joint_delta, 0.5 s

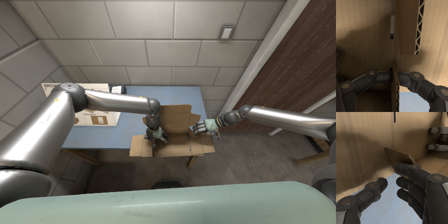R joints 68 64 -103 97 -32 23 33, 473 -211 44, 5 70 -71, -3 71 70, 12, tips 0 -16 145, 23 14 147, 0 14 146, -23 14 147. L joints 82 16 -112 97 -70 -10 79, 438 66 19, -2 6 -100, 4 100 6, 0, tips 0 11 129, 23 -80 144, 0 -5 130, -23 -84 142. Torso joints 788. Base. Head -3 52. Camera 126 -4 708, 62 -3 -79, -5 -100 0

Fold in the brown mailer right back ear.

R472527475634584371499501t500500500i500501500m500500500r500500500 L492456485462473494529500t500490495i500502501m500516489r500506503 T498 B500500500 E499499
